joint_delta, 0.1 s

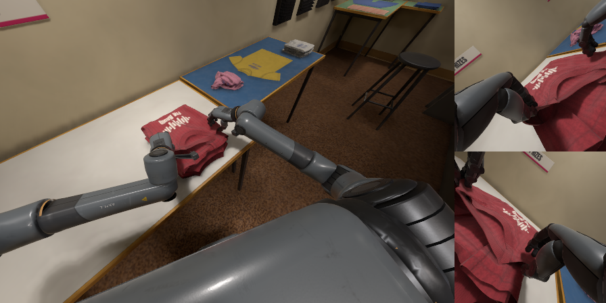R joints 14 42 -26 112 42 -44 3, 606 -148 99, 27 20 -94, 76 55 34, 27, tips 17 25 124, 25 68 125, 6 68 125, -14 68 121. L joints 51 53 -83 127 -2 -86 101, 523 65 130, 36 3 -93, -93 -9 -36, 0, tips 16 -38 124, 24 -50 125, 6 -51 125, -13 -47 121. Torso joints 685. Base. Head -20 55. Camera 118 -25 609, 54 -20 -82, -34 -94 0

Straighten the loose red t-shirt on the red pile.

R504498499497499499501501t500500500i500500500m500500500r500500500 Lt506466483i498521490m500510495r500500500 B500500500
